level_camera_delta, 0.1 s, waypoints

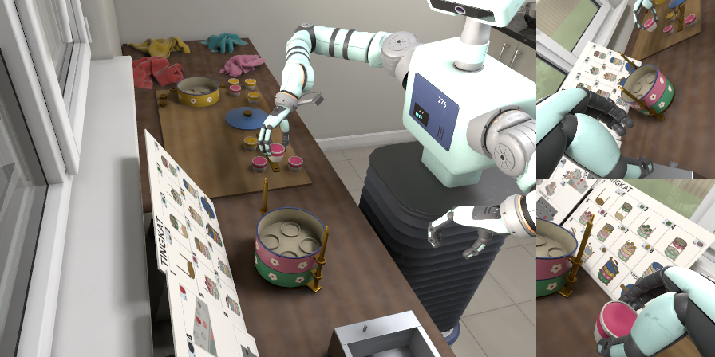R 55 630 913, 11 93 -35, -79 -13 -60, 38, tips 13 12 105, 18 63 105, 3 63 105. L 346 522 490, -7 100 4, 86 8 -50, 38, tips 13 -14 104, 18 -65 105, 4 -65 105. Base. Camera 796, 3 62 78, 100 -5 0

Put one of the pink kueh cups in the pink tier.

R510410390499533501486t500512499i500493499m500496499 L500500500500499500501t500500500i500500500m500500500 B500501500
